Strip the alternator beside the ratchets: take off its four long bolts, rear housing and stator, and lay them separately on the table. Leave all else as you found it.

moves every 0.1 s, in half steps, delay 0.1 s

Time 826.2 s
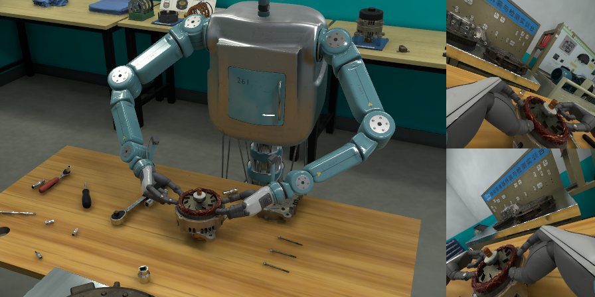C529 R467706559588532466464500407017t513524624i515567625m506545565e419660659 L500706547410532528530500595022t513480625i515430625m506456574e611671588

Rt502505499i500497499 L469508515t500496500
R539506487t503504500i501498500m500500501 Lt501495500
Rt503503500i501499500m500500502 Lt502494500
Rt503504500i501498500m500499503 L469508515t502493499
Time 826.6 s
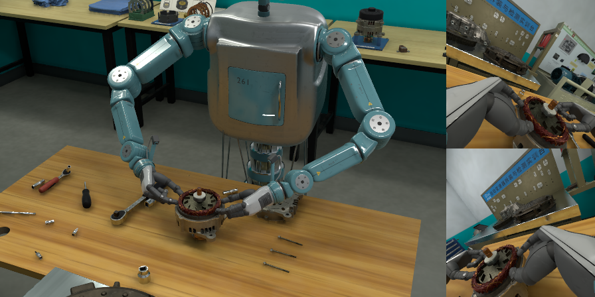C529 R467706558588533466464500407017t513524623i515567625m506545564e419660659 L499706547410532529530499595022t513481625i515430625m506456574e611670587

Lt503493499
R541506488t503505500 L467508516t503492499
Rt503508499i501496499 Lt504491499
Rt503510499i501494499m500501498 Lt503492499i501504499
R540506489t503511499i501493499 L469508515t503488498i501510498m500500498
Rt503514498i501490498m500501498 Lt504481496i503517496m500500497
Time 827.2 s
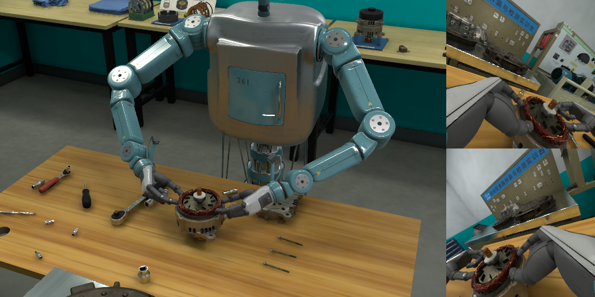C529 R467706558588533466463500407017t513524623i515567624m506544565e419660659 L499706547410532529530499595022t513480624i515429625m506456574e611670587

Rt504512498i502491498m500500498 Lt505472493i504525493m500500497
Rt503509499i501494499 Lt505466490i505530490m500500497
Rt503507500i501497500m500500499 Lt505467490i504529490m500500497
Rt503505500i501498500m500500501 Lt504470492i503524492m500500497
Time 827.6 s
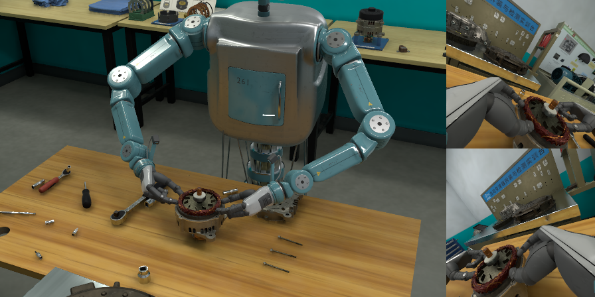C529 R467706558588533465463500407017t512523624i515566624m506545563e418660659 L499706547410532528530499596021t514480624i517432625m506456570e611670587

Rt503504500i501500500m500500503 Lt503476494i501518494m500500497
R541504488t503503500i501501500m500499504 L466504518t503480496i501514496m500500497
R542502488m500499504 L466502518t503485498i501509498m500500497
R543498487t503504500m500500503 L466500518t503488499i501506499m500500497
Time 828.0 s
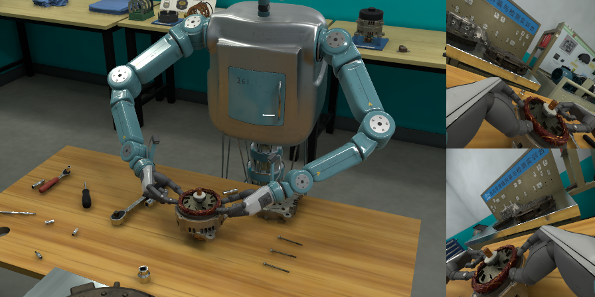C529 R467706558588533466463500407018t512523624i515567624m506544566e418660659 L499706547410532528530499596021t512480624i515432625m506456566e611670588

R543496487t504508500i501496500 L464498517t504491499i501504499
R543496487t504514498i501490498m500500499 L463496519t504492499i501503499m500499499
R542494488t505518497i502487497m500500497 L465494519t504493500i501502500m500499501
R543492487t505515498i502490498 L463492519t504490499i501505500m500500502
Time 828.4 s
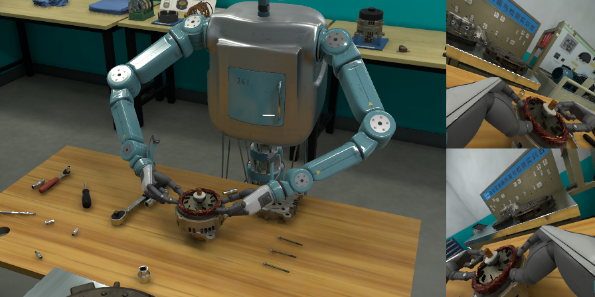C529 R467706558588534466463501407017t511523624i515567624m507544567e418659659 L499706547410533528530499596021t511480624i515431624m506456564e611670587

R545488487t505511499i502493499m500500497 L463490519t505484498i502512498
R545486487t505508499i501496499m500501498 L463488519t505476495i503519495
R545486487t505506500i501498500 L463486519t506480496i503516496m500499499
Rt506505499i501499500m500500501 Lt505483497i502512497m500499498
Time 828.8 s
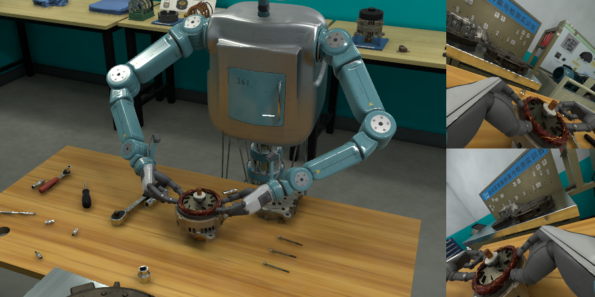C529 R467705558587534465462501407018t509523624i515567624m507544564e418659660 L499706547410534528529498596020t511479624i514432625m506456566e611670587

Rt506504500i500500501m500500502 Lt505487498i502508498m500499498
Rm500499503 Lt505490499i502506499m500500498
Rm500500504 Lt505492499i501504499
R544488489t506503500 Lt505491499i501505500m500500501
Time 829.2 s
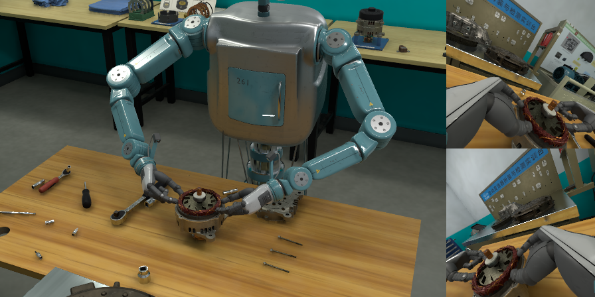C529 R467705558587534464462501408018t509523624i515567624m507544566e418660660 L499705547410534527528498596021t510480624i515432625m506455563e611670588

R544486489i500501500m500500503 L463484519t505489499i501506500
R546482490 L462482520t506486498i502509499m500500501
R546480490i500502501m500500502 L462478520t506484498i502510498
R545476487t507505500i501499500 L462476520t506488498i502507498m500500499
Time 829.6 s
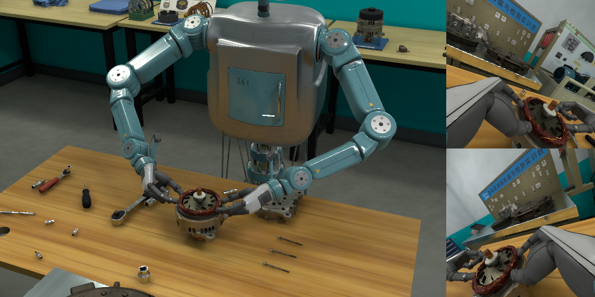C529 R468705558587535464461501408018t509523623i515567624m507544569e418660660 L499705547410534527528498596021t510479624i514432625m506455564e612670588

R544476489t507510499i502494499m499500500 L462474520t506491499i502505499
R541480492t509510500i502492499m500500499 L462478520t507494500i501505500
R543478491 L462476522t508493500i502506500m500500501
R543476491 L462474522t509489499i502509498
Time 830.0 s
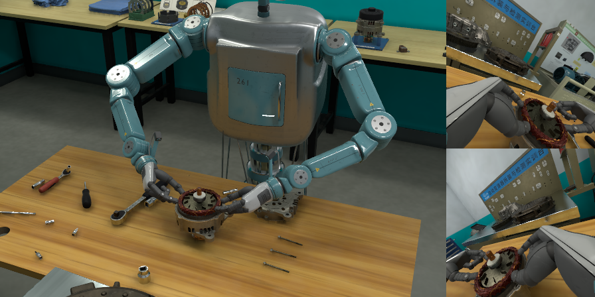C529 R468704558587535464462501408021t506522623i514571625m506544570e417659660 L499704547410534527528498596020t507478624i514430625m506455563e612670588

Lt509492500i502507499
Lt510494500i502506499
L466486522t513495501i501505500m500501501
Lt514496501i501504500m500501502
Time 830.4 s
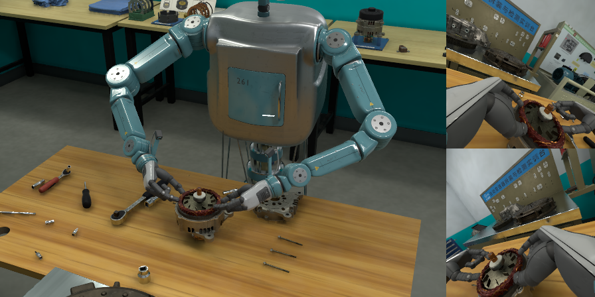C529 R469702558587534464462500407022t501521623i514572625m507544569e417659660 L498702547410534527528499596020t501477623i514429625m506455564e611670587

R536490494 L470490522t514487499i502514497m500501503
R528494497m500500501 L477494518t515470492i505530490
R518498499 L485498513t518454480i509545477m500500501
R510502502 L493502510t519449475i511550471m500499498
R503504503t511510499 L499506502t518454476i508534478
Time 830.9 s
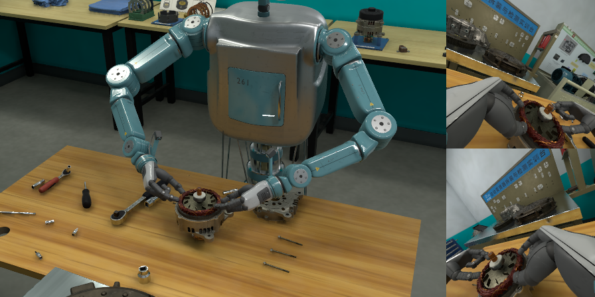C529 R468703558587533465463500407021t504522624i514572625m507544570e417659660 L499702548410533528529500596004t503470621i517446621m506456567e612670588

R498510504t503506499i501492499 L504504491t511479489i501505500m500500497
R488510503t501505499i500496499 L518508490t508486494i499501505m500500498
R496502500t501506499i500495499 Lt504526514i493469519m500502509
R498500499t501506499i501494499 Lt505522512i495476515
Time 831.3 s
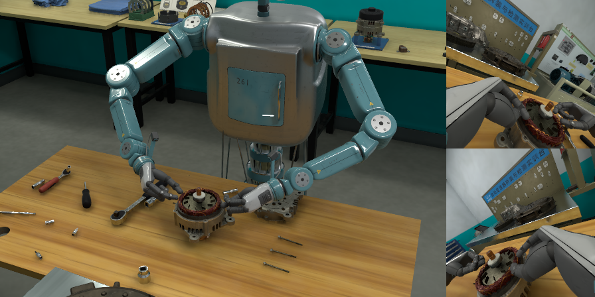C529 R467704559589531466464500407005t515533623i516562624m507544570e417659660 L500704547409531529530500595000t511442612i521470610m506454565e612670587

Rt501506499i501494499 Lt505519509i496481511
Rt501506498i501493498 Lt506512506i497488507
Rt501506499 Lt505512505i498489506
Rt500506499i500495499m500500499 Lt506511505i499489505
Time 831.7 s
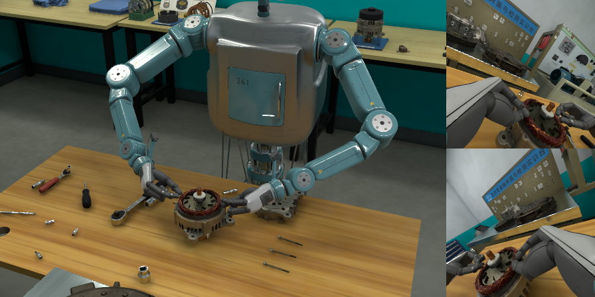C529 R467704559589531466464500407000t516539622i517555622m507544570e417659660 L500704547409531529530500595000t509450619i519461620m506457574e612669587

Rt500505499i500496499 Lt506507504
R500500500t500506498i501494498 Li500490504
Rt501508497i502492497 Lt505505502i500494503m500500499
Rt499495503i499506503m499500505 Li501494503m500500497
